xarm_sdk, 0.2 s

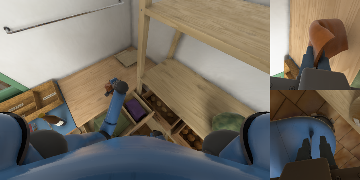R 209 -194 512, 10 0 -100, 0 -100 0, 21. L 531 179 999, 60 46 -65, -52 -39 -76, 11. Base. Head 0 58. Camera 99 0 1592, 53 0 -85, 0 -100 0
right.set_servo_cartesian([208.7, -194.0, 512.0, -179.9, -5.7, -0.1])
right.set_gripper_position(191)
left.set_servo_cartesian([531.1, 179.0, 999.1, -130.8, 0.3, -52.7])
left.set_gripper_position(100)
base.move(0.0, 0.0, 0.0)
head.move(0.0, 58.0)

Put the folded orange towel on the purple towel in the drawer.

left.set_servo_cartesian([519.8, 146.9, 997.9, -130.5, 0.2, -52.7])
left.set_gripper_position(50)
